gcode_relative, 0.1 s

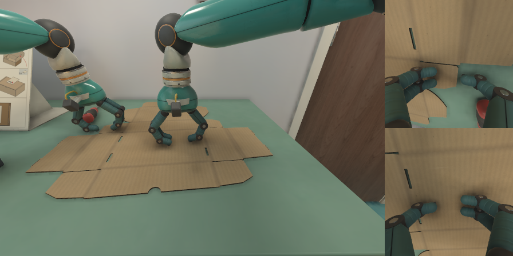R 527 -18 2, 0 0 -100, 2 100 0, 40, tips 0 -29 130, 12 28 130, -12 28 130. L 620 196 3, 13 -16 -98, 4 99 -16, 40, tips 0 29 129, 12 -28 130, -12 -28 130. Base. Head -7 28. Camera 194 -11 219, 88 -10 -47, -12 -99 0

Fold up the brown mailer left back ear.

T1 G91 G1 X0.1 Y0.0 Z-3.1 A0.0 B0.0 C0.0 S40.4
T1 M100 (index) 0.0 0.9 0.8
T2 G91 G1 X0.0 Y0.0 Z0.0 A0.0 B0.0 C0.0 S40.8
